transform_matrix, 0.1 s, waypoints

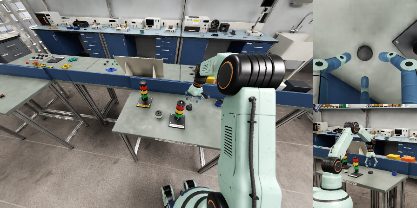R 530 -160 940, -1 1 -100, 11 99 1, 65, tips 0 -40 146, 36 20 146, -35 21 147. Base. Camera 52 195 1501, 66 -13 -74, -19 -98 0
matrix: -0.993 0.114 -0.008 0.530 0.114 0.993 0.010 -0.160 0.009 0.009 -1.000 0.940; gripper: 0.065; thumb: 0.000 -0.040 0.146; index: 0.036 0.020 0.146; middle: -0.035 0.021 0.147
base: 0.000 0.000 0.000

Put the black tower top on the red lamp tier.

matrix: -0.993 0.114 -0.005 0.530 0.114 0.993 0.009 -0.160 0.006 0.008 -1.000 0.935; index: 0.035 0.020 0.146; middle: -0.035 0.020 0.146
